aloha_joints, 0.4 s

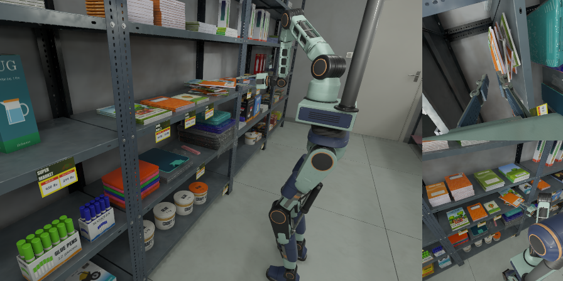R joints 35 49 -15 120 -50 -84 106, 568 -279 1055, 99 7 -11, -11 -1 -99, 24. Torso joints 426. Base. Camera -66 1200 1263, 45 -81 -38, -86 -51 5
[0.615, 0.847, -0.265, 2.102, -0.869, -1.472, 1.859, 0.17, 0.426, 0.000, 0.000, 0.000]

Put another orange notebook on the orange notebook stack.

[0.648, 1.029, -0.218, 1.988, -0.839, -1.618, 1.796, 0.17, 0.426, 0.000, 0.000, 0.000]
